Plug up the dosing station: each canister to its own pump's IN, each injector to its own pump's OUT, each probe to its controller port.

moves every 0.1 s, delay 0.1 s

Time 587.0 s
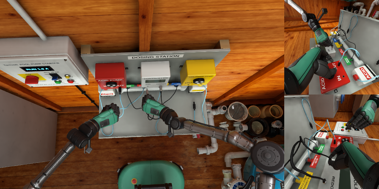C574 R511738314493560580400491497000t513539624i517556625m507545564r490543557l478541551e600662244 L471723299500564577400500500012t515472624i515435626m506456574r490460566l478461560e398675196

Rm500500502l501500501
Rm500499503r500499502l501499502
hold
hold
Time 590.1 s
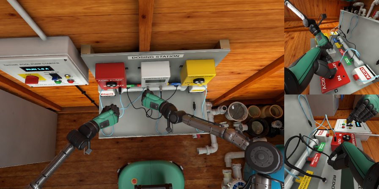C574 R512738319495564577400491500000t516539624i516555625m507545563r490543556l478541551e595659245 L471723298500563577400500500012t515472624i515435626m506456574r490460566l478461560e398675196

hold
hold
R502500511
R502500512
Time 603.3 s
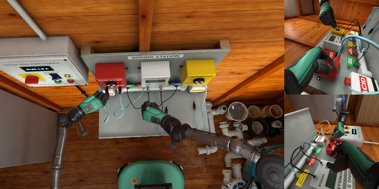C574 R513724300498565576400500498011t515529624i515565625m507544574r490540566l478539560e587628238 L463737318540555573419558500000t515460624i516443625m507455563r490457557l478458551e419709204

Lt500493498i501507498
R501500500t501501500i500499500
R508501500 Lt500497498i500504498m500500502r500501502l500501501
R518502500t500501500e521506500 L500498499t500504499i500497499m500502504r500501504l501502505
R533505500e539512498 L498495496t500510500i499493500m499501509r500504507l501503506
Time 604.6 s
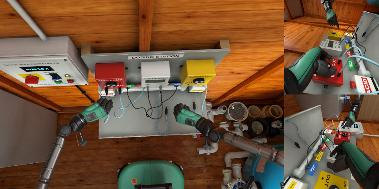C574 R552731299499564577400500500010t515530624i516564625m507544574r490540566l478539560e628646224 L467728306527561574408540500010t515471624i515435625m506457573r490460566l479461559e405697193

R542530504e528546473 L533490492501500519500e492470515
R534529503500501500500e520544476 L525493493501500515500e497478514
R525522504 L518492495501500511500e500485511
R519524502500501500500 L515498494500500509500e502496509
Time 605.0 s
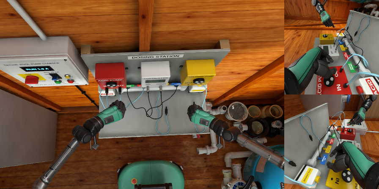C574 R569742300500564577400499501010t515530624i516564625m507544574r490540566l478539560e640663212 L480724302510563577401515501010t515471624i515435625m506457574r490460566l479461559e402685199

R518526502 L514497496500499508500e503500508
R516530503500501499500 L510496498500499506500
R513534503 L508497499500500504500
R508537503 L505499499500500503500
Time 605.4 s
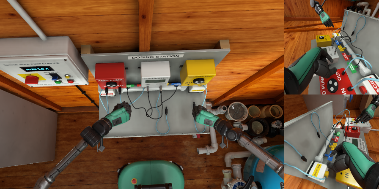C574 R577753301502564576400500502010t515530624i516564625m507544574r490540566l478539560e641679205 L485723300502563577400503500010t515471624i515435625m506457574r490460566l479461559e403684202

R507540502e489537493
R504534502e488531496
R502523502501501500500e491521497
R501512501e495511498
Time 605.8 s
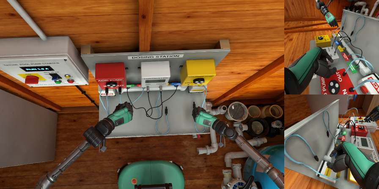C574 R580769302502565576400500502010t515530624i516564625m507544574r490540566l478539560e637694202 L486723300500563577400501500010t515471624i515435625m506457574r490460566l479461559e403685203

hold
hold
hold
hold
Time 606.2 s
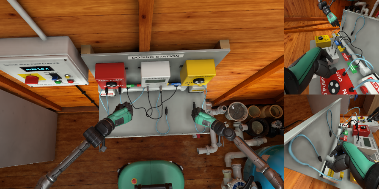C574 R580772302502564577400500503010t515530624i516564625m507544574r490540566l478539560e636697202 L486723300500563577400501500010t515471624i515435625m506457574r490460566l479461559e403685203

hold
R500501500
R500505502
R499511504
R498520506
R498526506
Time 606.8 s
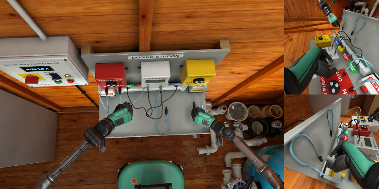C574 R580774303502564577400500503010t515530624i516564625m507544574r490540566l478539560e634699202 L486723300500563577400501500010t515471624i515435625m506457574r490460566l479461559e403685203

R499524504
R500517502
R500508500
hold
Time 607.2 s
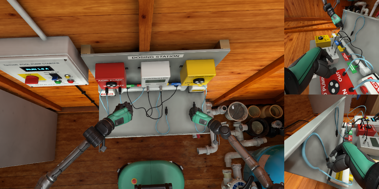C574 R580783305502564577400500503010t515530624i516564625m507544574r490540566l478539560e628707203 L486723300500563577400501500010t515471624i515435625m506457574r490460566l479461559e403685203

hold
hold
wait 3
R501500501
hold
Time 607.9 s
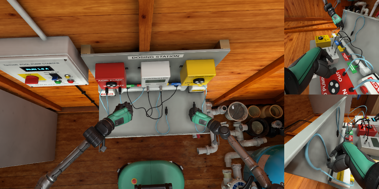C574 R580784305503564577400500503010t515530624i516564625m507544574r490540566l478539560e628707202 L486723300500563577400501500010t515471624i515435625m506457574r490460566l479461559e403685203

hold
hold
R499502500499500503500t500505500i500495500
R500504500499500505500e492512494
R500505500500500505500i500495500e490514493
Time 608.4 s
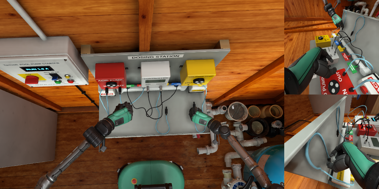C574 R580784306502564577400499503008t515530624i516564626m507544574r490540566l478539560e627708202 L486723300500563577400501500010t515471624i515435625m506457574r490460566l479461559e403685203

R501503500500500504500t500504500i500495500e491512494
R501503500500500505500t501500500i500499500
R501502500500500505500t502504499i501495498
Rt503508497i501491496m500499497r500501498l501501498
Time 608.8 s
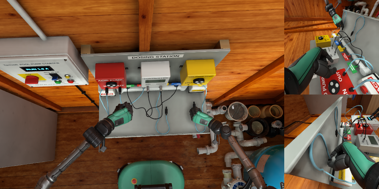C574 R580785305497564577400492503002t513534624i516559626m507544574r490540566l478539560e624713200 L486722300500563578400501500010t515471624i515435625m506457574r490460566l479461559e404685203

R500500500499500501500t505511497i502489496m500500497r500500497e498504498
Rt503509497m500500497l501500497
Rm500500497r500500497l500500497
Rt503507498i501494498m500500497r500500497
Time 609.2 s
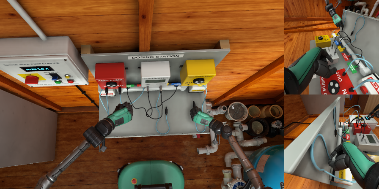C574 R580785306495564576401489503000t513537623i516555624m507544571r490540563l479540557e623715199 L486723300500563577400501500010t515471624i515435625m506457574r490460566l479461559e403685203

Rt503508498i501493498m500500497r500500497l500500498
R500499500m500500497r500500497l501501498
R500494500500500501500i501492497m500500497l501501498
R500487501500500502500i501493498m500500497r500501497l500501498
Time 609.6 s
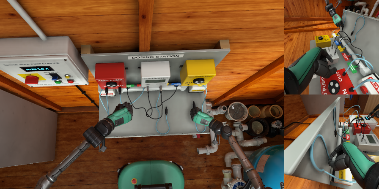C574 R580785305495564576401489503000t513537623i516555624m507544568r490540560l479540554e623715199 L486723300500563577400501500010t515471624i515435625m506457574r490460566l479461559e403685203

R501474501499499506500t502504499i500497499m500500497l500500498
R502464501499499510500t502503499i500498499m500500499r499502499l500501499
R502455500498499514500t502504499i501497499
R501451501498499515500m500500501r500501501l500500501
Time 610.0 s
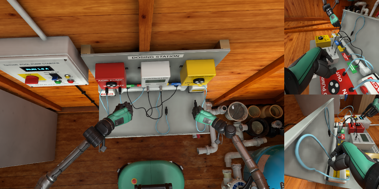C574 R580776306490564576402481503000t514537624i516555625m507544565r490541557l479541552e626712197 L486723300500563577400501500010t515471624i515435625m506457574r490460566l479461559e403685203

R501449501498499515500t502506499i501495499
R500449502498499514500t501507498i500494498
R500449504498499514500t502508498i501493498m500500499r500501499l500501499
R501452507498499514500t502509497i501491497m500501498r499501498e502497501
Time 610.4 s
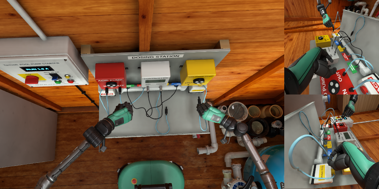C574 R580753306474562574409459502000t514537624i516555625m507544565r490542558l478541553e632706194 L486723300500563577400501500010t515471624i515435625m506457574r490460566l479461559e403685203

R500463514498499514500t502511497i502490497e493504508
R500476519498499512500l500500499
R499488519499499508500m500500499
R499495515t502512496i501490496
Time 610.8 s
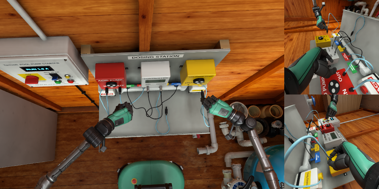C574 R580739311463558572417445502000t514537624i517554625m507545564r490543557l478542552e630707197 L486723300500563578400501500010t515471624i515435625m506457574r490460566l479461559e403685203

R499499508t501508498i500493498
Rt501505499i500496499m500500501
Rm500499502r500500501l501499501
Rt502506498m500499503r500499502l501499502
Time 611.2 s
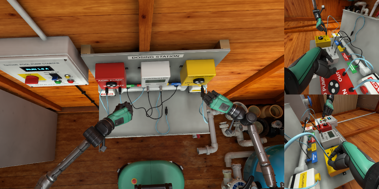C574 R580738315461557572418442502000t514537624i516555625m507545563r490543556l478542551e628708201 L486723300500563577400501500010t515471624i515435625m506457574r490460566l479461559e403685203

Ri501495498
hold
hold
hold
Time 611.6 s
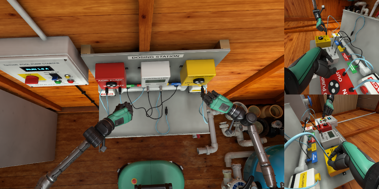C574 R580738315461557572418442502000t514536624i516555625m507544566r490542558l478541553e628708201 L486723300500563577400501500010t515471624i515435625m506457574r490460566l479461559e403685203

R500499500499500500500
R499499500497500500500
R499499501496500500500
R499499501496500499500
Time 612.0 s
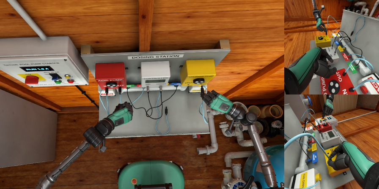C574 R580738315461559570418442503000t514537624i516555625m507544566r490542558l478541553e628708201 L486723300500563577400501500010t515471624i515435625m506457574r490460566l479461559e403685203

hold
R499499501
R499499502
hold
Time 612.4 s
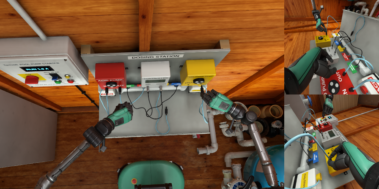C574 R579738315461561569418443505000t514537624i516555625m507544566r490542558l478541553e628707202 L486723300500563577400501500010t515471624i515435625m506457574r490460566l479461559e403685203

R500500502
hold
hold
hold
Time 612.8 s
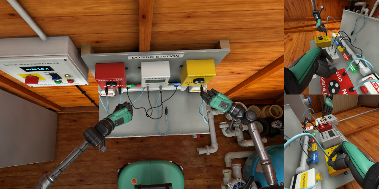C574 R579738316461561569418443505000t514537624i516555625m507544566r490542558l478541553e628707203 L486723300500563577400501500010t515471624i515435625m506457574r490460566l479461559e403685203

hold
R500499501t501509498i501493498
R500499502
R500499503i501492498m500500499r500501499l500501499
R500499505m500501498
R500499506
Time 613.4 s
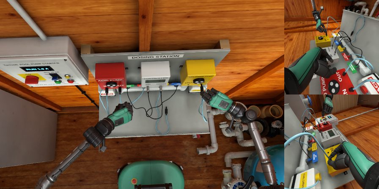C574 R580738317461561569418443505000t514537625i516555626m507544565r490542558l478541553e628707204 L486723300500563577400501500010t515471624i515435625m506457574r490460566l479461559e403685203

R500500505501500500500
R500500506t502511497i502491497r500500499
R500500507t502513496i502489496m500500499l500500499
R500500509t502514495i502487495 L500500501
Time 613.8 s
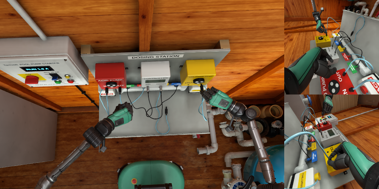C574 R580738319461561569418443504000t515537625i517554626m507545564r490543557l478542552e626707206 L486722299500563578400501500010t515471624i515435625m506457574r490460566l479461559e403685203

R500500508t501516494i502486494r500501499
R501500509t501518494i502484494
R501500511t501519493i503483493
R501500512
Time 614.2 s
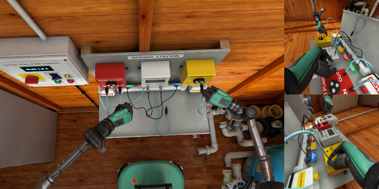C574 R580738320461561569418443504000t516537625i516554625m507545563r490543556l478542551e625707208 L486722299500563578400501500010t515471624i515435625m506457574r490460566l479461559e403685203

R501501512500501500500
hold
R500502508
hold
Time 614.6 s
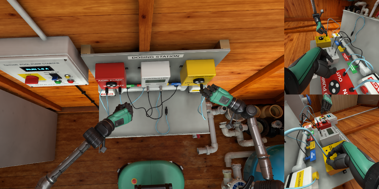C574 R580737322461561569418443504000t521538625i526553626m507545563r490543556l478542551e624707209 L486722299500563578400501500010t515471624i515435625m506457574r490460566l479461559e403685203

hold
R499503504
R498503500
R498503498
R498503498
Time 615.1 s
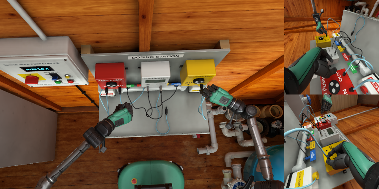C574 R580737322461561569418443505000t520538625i526553626m507545563r490543556l478542551e624707209 L486722299500563578400501500010t515471624i515435625m506457574r490460566l479461559e403685203

R498501498
hold
hold
hold
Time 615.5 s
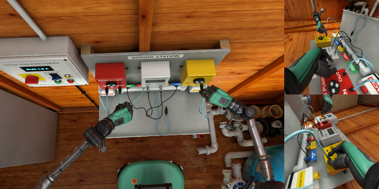C574 R580738321462561569418443505000t516539624i526552626m507545563r490543556l478542551e625707207 L486723300500563577400501500010t515471624i515435625m506457574r490460566l479461559e403685203

hold
R500500499t501515495i493486494r500499500
Rt500505497i491497497m499499504r500499502l501499503
R501499499t500494500i491507499m499499509r500499505l501497505e503497500
Rt501490500i495510499m499500508r500498506l501498504
R501500501502500500500t501490501i497511500m500500503r500499504
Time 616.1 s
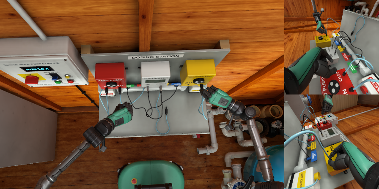C574 R580738320461561569418443504000t514537624i517556625m506544567r490542558l478540554e625707207 L486723300500563577400501500010t515471624i515435625m506457574r490460566l479461559e403685203

R500502500504500500500t500494501m500500502l500500502
R500502499505500501500t500498500i499503500m500500502r500500502
R500502499507500501500r500500502
R500502500506500500500i500499500m500500502r500500502l501500502
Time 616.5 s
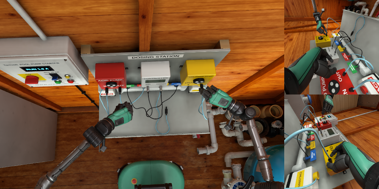C574 R580738321461557572418442502012t515528625i515566625m506544572r490541563l478539557e625708207 L486723300500563577400501500010t515471624i515435625m506457574r490460566l479461559e403685203

R499501500504500500500r500500502
hold
Rr500499501l500500501
R500500500r500499501
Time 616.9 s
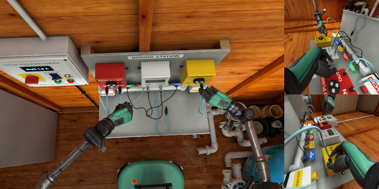C574 R580739321461553576418442498011t515529624i515565625m506544574r490540566l479539559e623710206 L486723300500563577400501500010t515471624i515435625m506457574r490460566l479461559e403685203

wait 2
R500499500t500504500i500496500
hold
Rt500504500i500495500
Rt500504500i501495500
Ri501495500
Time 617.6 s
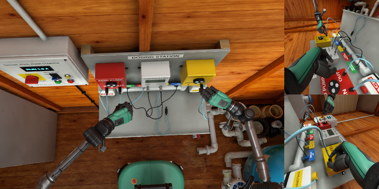C574 R580739321461553576418442498006t515532624i515561625m506544574r490540566l478539559e623710206 L486723300500563577400501500010t515471624i515435625m506457574r490460566l479461559e403685203

Rt500504500i500497500
Rt500504500i500501500
Rt500500499i500498499
R501500502t500504499i501492498m500499499r500500499
R501500504t500505498i501490497m500500497r500500497l501500497
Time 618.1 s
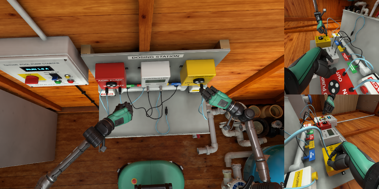C574 R580738321461553576418442498001t515536624i516560626m506544574r490540566l478539559e623710206 L486723300500563577400501500010t515471624i515435625m506457574r490460566l479461559e403685203

R501500506i501492498
R502500507t500506498m500500497r500500497
R502500509m500500497r500500497l500500498
R502500510m500500497l500501498
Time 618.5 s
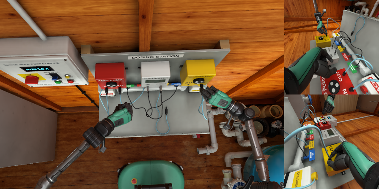C574 R580738321461553575418442498000t516536624i516558626m506544571r490540563l479539557e622710207 L486722299500563578400501500010t515471624i515435625m506457574r490460566l479461559e403685203

R502500511i501492497m500500497r500501498
R502501512t497507498i501489496l500501499
Rt496507498i502487496m500500498r500501499l500501499
Rt497509497i502486495r500501498
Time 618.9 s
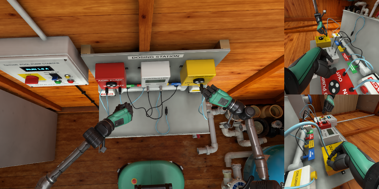C574 R580738323461553575418442498001t517536624i516560626m506544568r490541561l479540555e621709209 L486722299500563578400501500010t515471624i515435625m506457574r490460566l479461559e403685203

Rt499511497i503485495m500500498l500500499
hold
Rt499509497i502488496l500500499
R501500502t500503499i500496499m500500501l500501500
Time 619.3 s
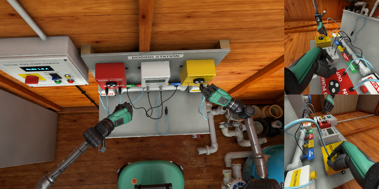C574 R580738324461553575418442498001t517536624i517559626m506544566r490542559l478540554e621709210 L486722299500563578400501500010t515471624i515435625m506457574r490460566l479461559e403685203

R500500500501501500500t500499500i499500500r500500501l500500501
R499501498503502500500t500499500i499501500l500500501
R499501495505504500500t499498500i499502500
R499502491509506500500t500497500i500502500e496517480
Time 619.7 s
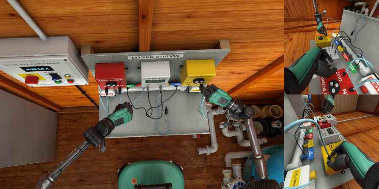C574 R580738324462551577418442498003t517534624i516561626m506544567r490541560l478541554e621710208 L486723300500563577400501500010t515471624i515435625m506457574r490460566l479461559e403685203

R499502489511508501500i500502500e491523475
R499502490510507501500t500499500e489521478
R500501494506504500500i500502500m500500501r500500501l501500501e491514486
R500500498503502500500t499499500i499501499m500499503r500500502l500500502e494507494
